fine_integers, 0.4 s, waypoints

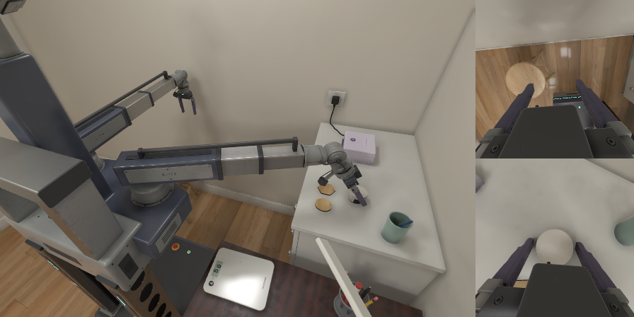R 360 -851 927, 22 -49 -85, -91 -41 0, 80. L 793 169 891, 0 0 -100, 0 -100 0, 80. Camera -354 -713 1625, 69 34 -63, 39 -92 -7
35997,-85092,92723,23197,-14954,6678,8000,79318,16927,89132,-31402,1,12,8000

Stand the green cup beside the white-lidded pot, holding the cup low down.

33344,-80984,93388,22717,-14859,7205,8000,79311,16935,89139,-31411,0,6,8000
